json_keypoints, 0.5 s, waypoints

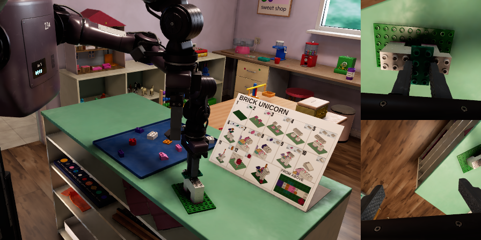R 488 -154 377, 0 0 -100, 0 100 0, 110. L 537 115 95, 0 0 -100, -39 92 0, 24. Base. Camera 509 -782 644, -2 92 -38, 100 4 5
{"right": {"points": [488.7, -153.9, 497.3, 488.4, -219.1, 377.4, 488.4, -89.1, 377.3]}, "left": {"points": [537.1, 115.0, 214.7, 528.5, 135.6, 94.7, 545.9, 94.8, 94.6]}, "base": [0.0, 0.0, 0.000]}

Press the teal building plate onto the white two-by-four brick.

{"right": {"points": [488.3, -154.0, 497.6, 487.8, -219.1, 377.6, 487.8, -89.1, 377.5]}, "left": {"points": [537.2, 114.5, 200.0, 533.4, 124.1, 80.0, 541.3, 105.5, 80.0]}, "base": [0.0, -0.1, 0.000]}
